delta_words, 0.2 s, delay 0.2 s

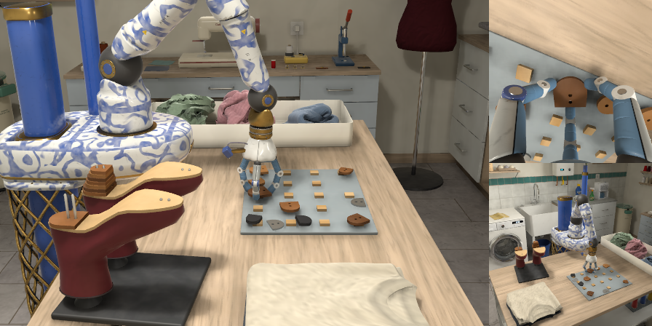R 24 608 1388, -6 100 -1, 16 2 99, 51, tips 0 -33 146, 28 16 146, -30 17 146. Base. Camera 637, -1 36 93, 100 2 0

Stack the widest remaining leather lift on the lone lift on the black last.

R left 14 up 65 near 23 cw 2 close 16t500513496i484491494m517491494
